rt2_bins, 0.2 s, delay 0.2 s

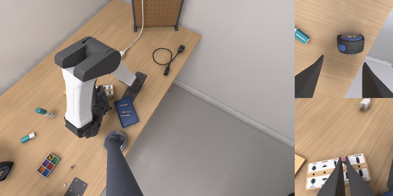R 186 -197 82, 45 -67 -59, -83 -55 0, 9. L 398 295 113, 0 1 -100, 1 100 1, 75. Camera -136 -51 619, 15 -33 -93, -91 -42 0

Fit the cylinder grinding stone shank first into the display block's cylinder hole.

0 127 128 126 127 128 128 238 128 128 128 128 128 128 0
